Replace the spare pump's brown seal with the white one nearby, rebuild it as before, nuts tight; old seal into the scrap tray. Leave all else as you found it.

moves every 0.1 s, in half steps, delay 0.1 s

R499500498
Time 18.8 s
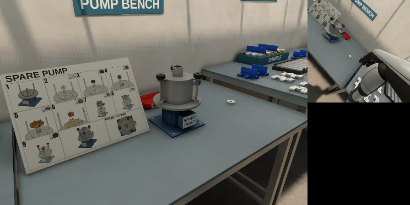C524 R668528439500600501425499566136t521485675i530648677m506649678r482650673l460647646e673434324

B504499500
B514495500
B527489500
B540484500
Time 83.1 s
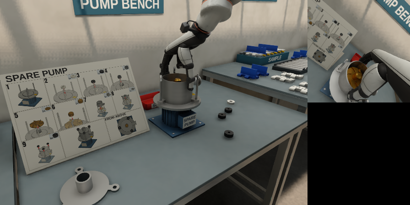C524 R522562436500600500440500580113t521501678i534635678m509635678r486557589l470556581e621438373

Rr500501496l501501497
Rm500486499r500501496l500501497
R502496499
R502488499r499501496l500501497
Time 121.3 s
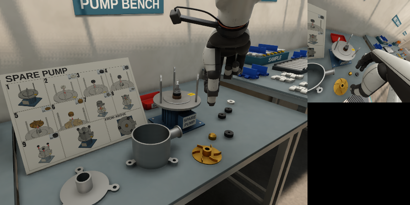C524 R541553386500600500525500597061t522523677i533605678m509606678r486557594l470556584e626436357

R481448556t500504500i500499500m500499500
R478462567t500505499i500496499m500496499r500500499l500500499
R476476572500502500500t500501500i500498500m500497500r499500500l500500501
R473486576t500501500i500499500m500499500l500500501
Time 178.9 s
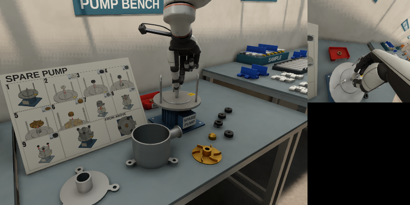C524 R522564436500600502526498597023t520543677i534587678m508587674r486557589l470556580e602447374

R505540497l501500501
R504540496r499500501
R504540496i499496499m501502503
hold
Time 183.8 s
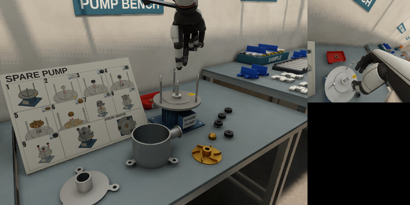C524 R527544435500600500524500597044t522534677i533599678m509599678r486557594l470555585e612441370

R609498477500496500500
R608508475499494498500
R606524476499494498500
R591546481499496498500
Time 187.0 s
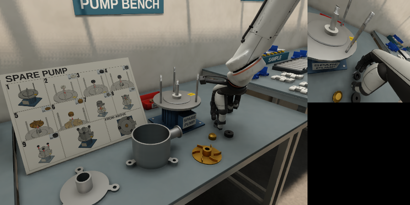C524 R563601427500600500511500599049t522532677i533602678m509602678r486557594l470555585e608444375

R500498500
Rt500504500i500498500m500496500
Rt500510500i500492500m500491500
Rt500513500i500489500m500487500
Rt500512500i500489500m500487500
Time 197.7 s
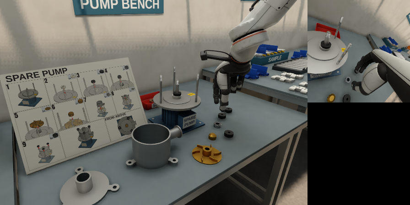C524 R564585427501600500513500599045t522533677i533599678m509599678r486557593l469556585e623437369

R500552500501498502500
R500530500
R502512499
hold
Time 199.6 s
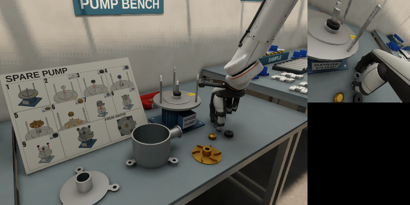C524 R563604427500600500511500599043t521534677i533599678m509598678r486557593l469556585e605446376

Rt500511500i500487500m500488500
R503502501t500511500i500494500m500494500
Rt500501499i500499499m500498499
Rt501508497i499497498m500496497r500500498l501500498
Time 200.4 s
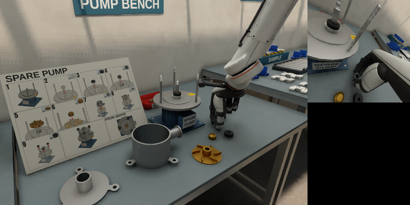C524 R563604427500600500511500599019t521544676i533584678m509585678r486557590l470556582e605446377

Rt501518495i499491498r500500496
Rr499501496l500501497
Rr499501496l500501497
hold
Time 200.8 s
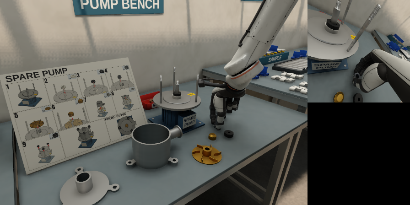C524 R563604427500600500511500599019t522544676i534584678m508585678r486557585l470557578e605446377

R502496499r500501496l500501497
R502486499
R501466502r500502498l500501497
R503446501
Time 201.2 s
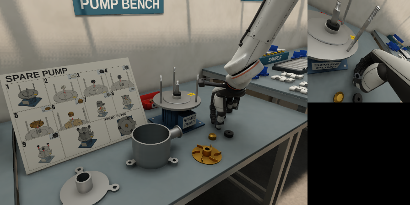C524 R563603427500600500511500599019t521544676i534584678m508585678r486559581l469558574e606446376

R503426501500502500500r499502499
R502410499499504498500
R500398500499504498500
R500394500500504500500
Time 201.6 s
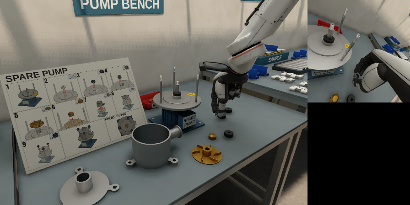C524 R563588427500600500513500599019t521544676i534584678m508585678r485560580l469559572e618439371

R501396502500506500500
R498394501
R488396504499504498500
R475400508499506498500
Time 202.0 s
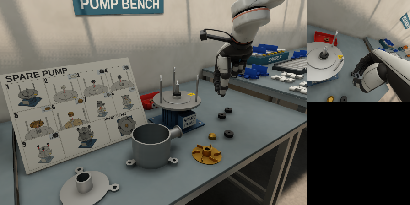C524 R562565427499600501516499599019t521544676i534584678m508585678r485560580l469559572e635434363

R454412512497506499500
R435424517497506499500
R419442521499504498500
R408460522500504500500
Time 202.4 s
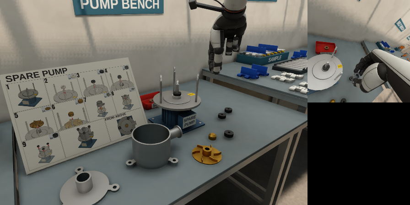C524 R553546429500600500520500598019t521544676i534584678m508585678r485560580l469559572e637434362

R403472524500504500500
R401482525500504500500
R412502522501504502500
R432532516501504502500
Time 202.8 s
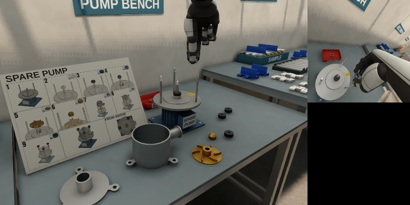C524 R533539434501600500523500597019t521544676i534584678m508585678r485561580l469559572e620438368

R461554511
R487562504
R501554502
R504538500
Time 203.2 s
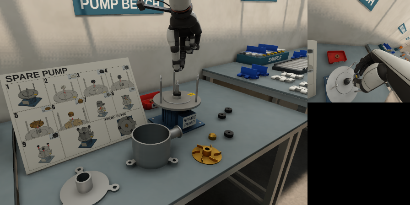C524 R522549437502600500525500597019t521544676i534584678m508585678r485561580l469559572e608444372

R504520500
hold
hold
hold
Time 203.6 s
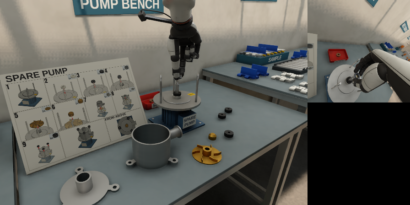C524 R522555436500600500525500597019t521544676i534584678m508585678r485561580l469559572e606445373

R503508501
R503518501
R504524500500502500500
R504526498501502502500
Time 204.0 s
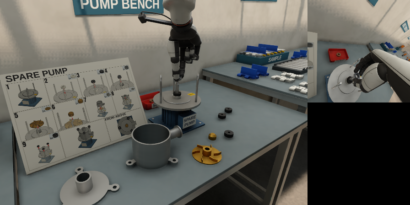C524 R522557437501600500525500597019t521544676i534584678m508585678r485561580l469559572e605445373

R502530499
R503530501t501518495i498491497r500501499
R504530500
R504534498
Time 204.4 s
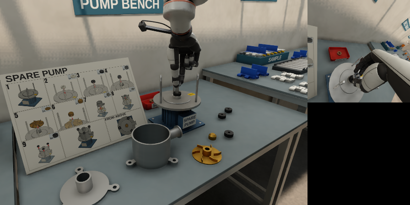C524 R522563437500600500526500597019t521544676i534584678m508585678r485561580l469559572e603447374

R504534498
R504530500
R504526500
R504522500
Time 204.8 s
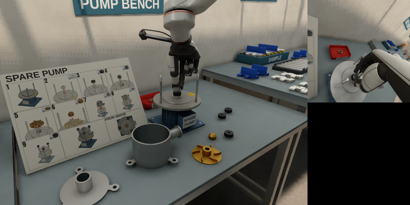C524 R522569437500600500526500597019t521544676i534584678m508585678r486561579l469559572e600448375

hold
hold
R504506498t501514497i499494498m500494499
R505500497t500505499i500498499m500498500
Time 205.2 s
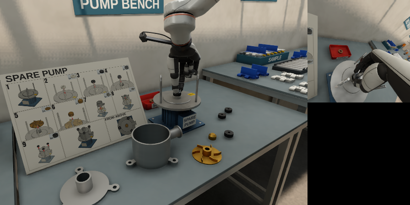C524 R522570437500600501526499597018t521544676i534583678m508584677r486561579l469559572e600449375

R504498498t500499500i500501500m500500499
R504500498t500499500m500501499
Rt500498500i499501500m500501499
Rt500498500i500502500m500502500
Rt500494500i500507500m500507500r500499502l500499502
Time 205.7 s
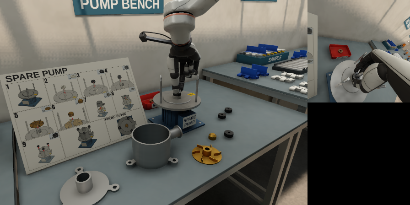C524 R522570437500600500526500597023t521542677i534586678m508587677r486561579l469559572e600449375

Rt500494500i500512500m500510501
Rt500496500i500510500r500497508l501497507
Rt500499500i500505500m501504501r500498505l501498505
Rr500496506l502497505
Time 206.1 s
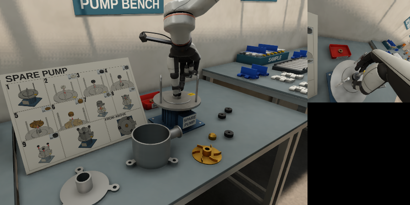C524 R522570436500600500526500597039t521536677i534597678m508596678r486559585l469557577e600449375

Ri500499500r500497505l501498504
hold
Rr500500503
Rr500501502l501501502
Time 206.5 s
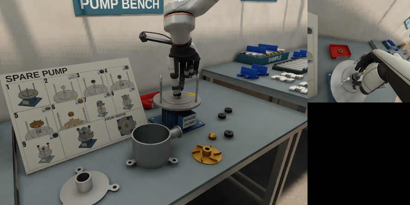C524 R522570436500600500526500597039t521536677i534596678m509597678r486555591l470554582e600449375

Rr500501502
R503496501r500501502
R503490501r500501502l500501502
R504480500
R504462498
R502444499
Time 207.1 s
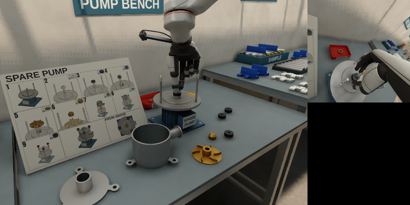C524 R522568437500600500526500597039t521536677i534596678m509597678r486557594l470556584e601448374

R501428502
R503420501
R503424501
R502438499
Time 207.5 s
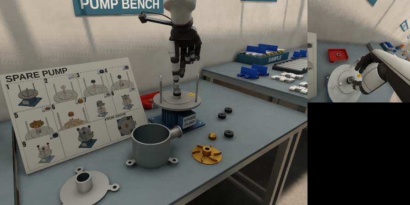C524 R522554437500600500526500597039t521536677i534596678m509597678r486557594l470556585e607444372

R502458499
R503474501
R504488500
hold
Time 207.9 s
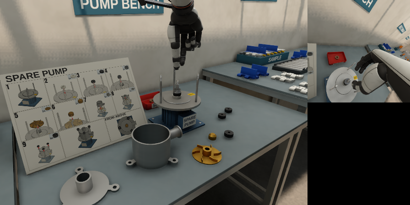C524 R522544437500600500526500597039t521536677i534596678m509597678r486557594l470556585e610442371

hold
hold
Rt501499501i500503501m500499499
Rt500488502i498515503m499488492
Rt500470503i496534503m498473469
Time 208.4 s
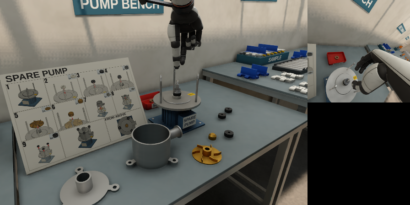C524 R522544436500600500526500597040t521535677i534598679m509596677r486557594l470556585e610442371

Rt500461500i491538499m499466443
Rt501460496i491535495m500480442
Ri492521495m501496465
Rm501499487
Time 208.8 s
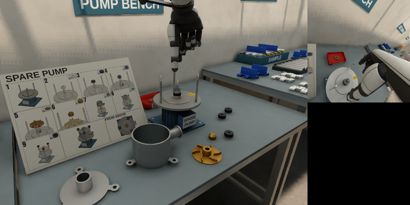C524 R522544436500600500526500597089t521492677i524643678m508561615r486557594l470556585e610442371

Rt500496499m501499494
hold
Rt500507502i500492502
R503492496t500512502i500486502
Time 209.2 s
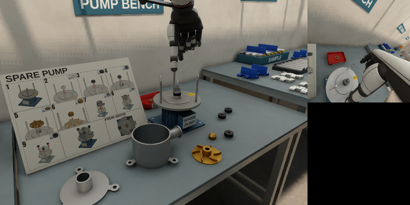C524 R522544436500600500526500597100t522484675i522649676m509561606r486557594l470556585e610442371

R506484490t500511501i500483501
R512482471t500511500i500488500
R522490451t499509500i499489500
R526496436t499511500i499487500
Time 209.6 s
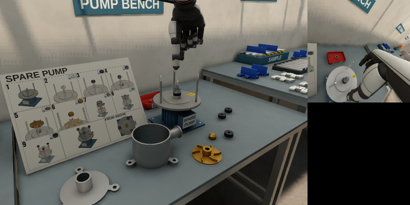C524 R524541432500600500526500597075t522499677i522630678m509561606r486557594l470556585e612441370

R527500433t500511500i500487500
R527502433t500510500i500488500
R528502430t500510500i500488500
R528500430t500509500i500488500
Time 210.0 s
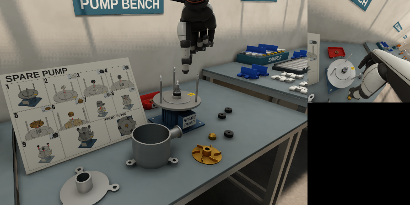C524 R529542418499600501526499597055t521512677i521614678m509561606r486557594l470556585e619438365

R529502432t500509500i500488500
R529504432t500510500i500489500
R528506430t500510500i500495500
R525512434497498499500t500511500i500496500
